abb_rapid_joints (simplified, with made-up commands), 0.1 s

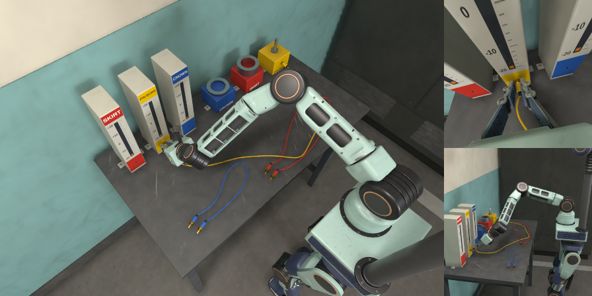R joints 3 71 47 93 49 -54 116, 697 261 67, 76 0 -66, 0 -100 0, 13. Torso joints 437. Base. Camera 82 504 1054, 40 -34 -85, -66 -75 -1
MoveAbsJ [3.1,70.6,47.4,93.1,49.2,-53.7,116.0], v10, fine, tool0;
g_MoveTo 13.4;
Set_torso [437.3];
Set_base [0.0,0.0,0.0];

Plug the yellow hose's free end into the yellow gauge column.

MoveAbsJ [3.0,70.5,47.5,93.4,49.2,-54.1,116.2], v20, fine, tool0;
g_MoveTo 0.0;
